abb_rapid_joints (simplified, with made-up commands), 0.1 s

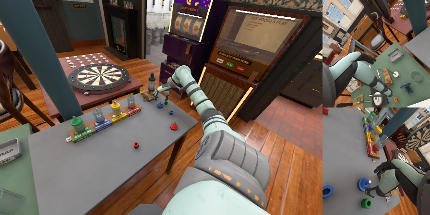R joints 15 59 26 76 116 -109 -19, 436 -558 60, -1 0 -100, 79 61 0, 49, tips 12 8 104, 18 70 106, 3 70 105. L joints 97 75 -61 113 109 -101 93, 516 204 284, 0 0 -100, -100 0 0, 81, tips 13 10 103, 18 -89 104, 3 -90 105. Torso joints 233. Base. Head -52 37. Camera 118 -70 515, 40 -63 -67, -78 -61 11
T_ROB_R: MoveAbsJ [15.4,59.4,25.7,75.9,116.2,-109.0,-19.3], v10, fine, tool0;
T_ROB_R: g_MoveTo 49.0;
T_ROB_R: Set_thumb [12.1,8.5,104.1];
T_ROB_R: Set_index [18.0,70.3,105.5];
T_ROB_R: Set_middle [3.2,69.9,105.3];
T_ROB_L: MoveAbsJ [96.9,74.8,-60.8,112.9,108.7,-100.8,92.7], v10, fine, tool0;
T_ROB_L: g_MoveTo 80.6;
T_ROB_L: Set_thumb [12.7,10.3,103.3];
T_ROB_L: Set_index [17.8,-89.0,104.3];
T_ROB_L: Set_middle [3.4,-89.5,105.2];
Set_torso [233.5];
Set_base [0.0,0.0,0.0];
Set_head [-52.4,37.1];

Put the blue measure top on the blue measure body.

T_ROB_R: MoveAbsJ [15.1,58.9,26.0,76.0,115.7,-108.6,-19.9], v20, fine, tool0;
T_ROB_R: g_MoveTo 49.2;
T_ROB_R: Set_thumb [11.9,7.8,104.1];
T_ROB_R: Set_index [18.1,70.2,105.5];
